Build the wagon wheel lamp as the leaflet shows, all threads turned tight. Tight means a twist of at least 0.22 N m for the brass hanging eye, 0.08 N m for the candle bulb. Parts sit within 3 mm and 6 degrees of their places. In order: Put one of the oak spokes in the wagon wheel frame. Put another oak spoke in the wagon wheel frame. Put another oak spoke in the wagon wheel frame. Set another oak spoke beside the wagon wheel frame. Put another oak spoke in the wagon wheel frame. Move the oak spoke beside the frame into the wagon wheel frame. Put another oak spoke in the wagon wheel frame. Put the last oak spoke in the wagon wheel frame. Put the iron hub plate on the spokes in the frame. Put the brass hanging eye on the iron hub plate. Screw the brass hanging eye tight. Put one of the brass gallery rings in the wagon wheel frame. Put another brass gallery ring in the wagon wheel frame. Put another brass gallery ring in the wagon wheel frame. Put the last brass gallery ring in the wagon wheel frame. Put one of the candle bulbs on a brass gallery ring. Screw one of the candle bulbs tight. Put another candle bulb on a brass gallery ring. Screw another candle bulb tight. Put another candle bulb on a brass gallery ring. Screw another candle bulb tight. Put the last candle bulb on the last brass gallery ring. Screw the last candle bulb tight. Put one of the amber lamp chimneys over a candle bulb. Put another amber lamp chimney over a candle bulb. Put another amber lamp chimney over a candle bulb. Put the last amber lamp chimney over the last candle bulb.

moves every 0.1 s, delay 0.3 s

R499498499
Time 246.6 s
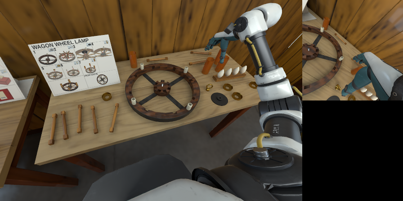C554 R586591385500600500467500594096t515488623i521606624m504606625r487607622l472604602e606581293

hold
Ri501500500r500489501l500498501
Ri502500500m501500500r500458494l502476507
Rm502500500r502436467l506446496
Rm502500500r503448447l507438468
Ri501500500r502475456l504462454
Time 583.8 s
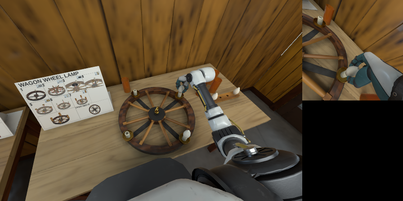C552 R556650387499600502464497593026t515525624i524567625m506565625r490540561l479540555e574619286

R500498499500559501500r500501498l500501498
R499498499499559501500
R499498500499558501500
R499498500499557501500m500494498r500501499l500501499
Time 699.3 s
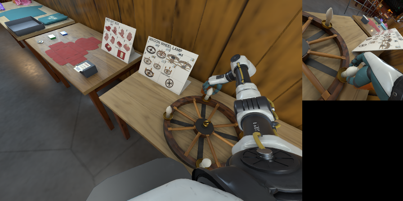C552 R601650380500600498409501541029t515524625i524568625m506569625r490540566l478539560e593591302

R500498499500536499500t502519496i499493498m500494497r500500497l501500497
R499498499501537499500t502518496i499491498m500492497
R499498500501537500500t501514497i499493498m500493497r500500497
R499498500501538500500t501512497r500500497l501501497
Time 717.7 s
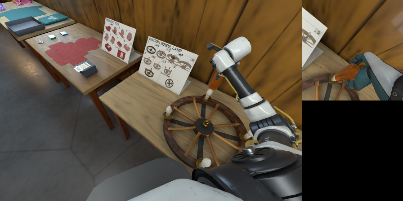C552 R601613381500600500561500579047t515512624i524574625m506574625r490543556l478542551e603595288

R499533500
R499535499500500499500
R499533499500500499500
R499527499
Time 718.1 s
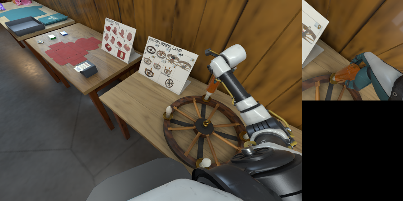C552 R601624381500600499561501579047t516513624i524574625m506574625r490543556l478542551e600600286

R499520499
R499510499
hold
hold
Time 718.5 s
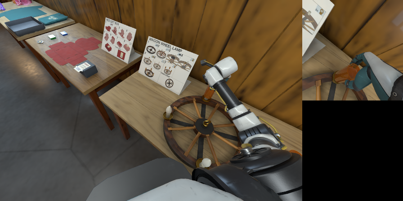C552 R601636381500600499561501579047t516512624i524574625m506574625r490543556l478542551e596606283

Rt500513499
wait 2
R500500499
R500502499
R500504499
R499504499
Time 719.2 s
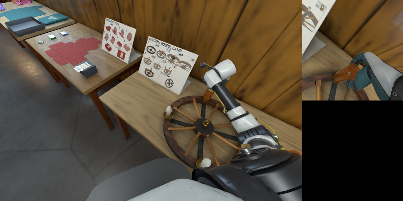C552 R601637381500600499561500579047t516512624i524574625m506574625r490543556l478542551e596607283

R499504499
R499504499
R499504500
R499504500
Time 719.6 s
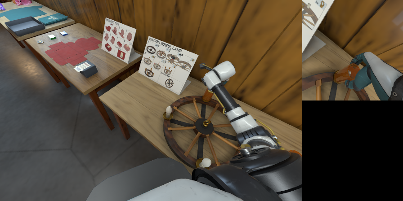C552 R601639381500600499561501579047t516512624i524574625m506574625r490543556l478542551e596607283

R499503499
hold
hold
hold
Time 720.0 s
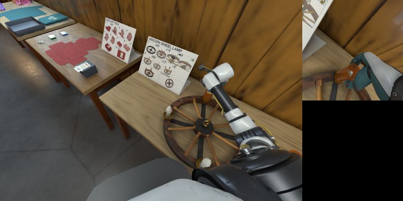C552 R601642381501600499561500579047t516512624i524574625m506574625r490543556l478542551e595608282

hold
Rt500507500i499497500m500497499
Rt500501500i500500501m500499500
Rt500498500i500502500m500502500
Rt500496500i500504500m500504500
Rt500491500i500513499m500513500r500499502l500499501
R499498500m500512500r500497503l501497503
Rt500498500i500508500r500498506l500499504
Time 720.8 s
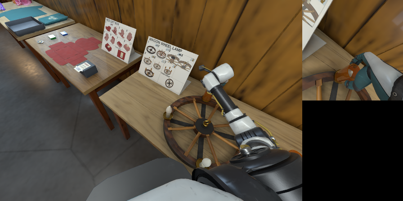C552 R601642381500600499561500579051t515510624i524576626m506576625r490543556l478542551e595608282

Rt500502500r500499504l500499503
R499497499r500500503l501499506
R499496499r500500502
R500490499r500500502
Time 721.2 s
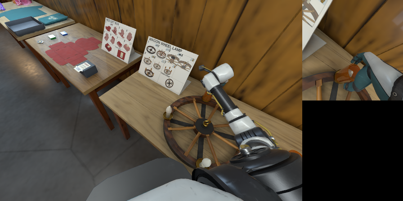C552 R601642381500600499561500579068t515504624i524588625m506588625r490541561l478540554e595609282

R500481499r500500502
R499472496r500500502
R497468489r500500502
R496470482r500500502
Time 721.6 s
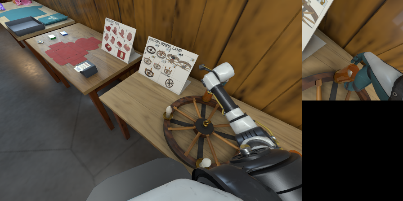C552 R601640381500600499561501579067t515506624i524587626m506588625r490540563l479539559e595608282

R496478480
R496486483
hold
hold
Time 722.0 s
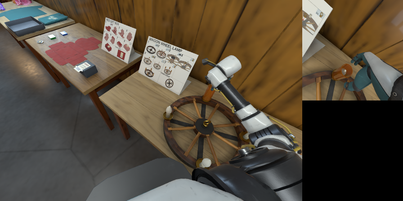C552 R601628376501600499561500579067t515506624i524587626m506588625r490540566l479539559e606598279

hold
hold
hold
hold
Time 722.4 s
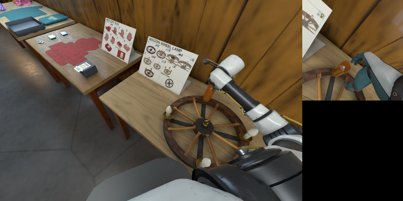C552 R600627374501600499561500579067t515506624i524587626m506588625r490540566l479539559e610594278

B499500500
B496498500
B492496500
B487495500
B482493500
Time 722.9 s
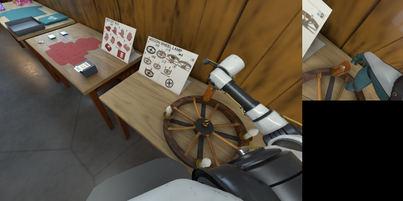C552 R600627374501600499561500579067t515506624i524587626m506588625r490540566l479539559e610594278

B478491500
B474489500
B471488500
B467486501
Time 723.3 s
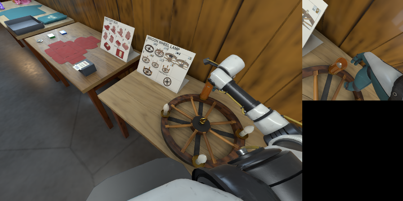C552 R600627373501600499561501579067t515506624i524587626m506588625r490540566l479539559e609594278

B464485501
R499498498 B461484500
B458483500
B457482500
